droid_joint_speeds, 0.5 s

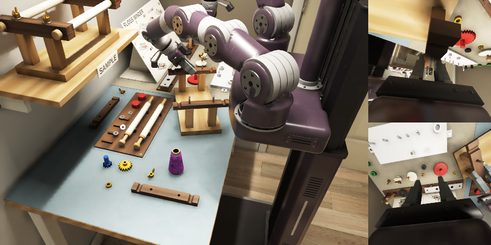R joints 42 31 -9 128 -1 31 -41, 312 -419 200, -1 0 -100, 0 100 0, 43. L joints -42 79 -1 44 -142 -82 50, 342 -249 118, -63 -25 -73, 37 -93 0, 27. Torso joints 730. Base. Camera 101 801 700, 19 -76 -63, -97 -26 1

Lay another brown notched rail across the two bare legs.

[0.00, 0.00, 0.00, 0.00, 0.00, 0.00, 0.00, 0.55, 0.00, -0.01, 0.00, 0.01, 0.00, 0.00, 0.00, 0.60, 0.000, 0.000, 0.000, 0.000]
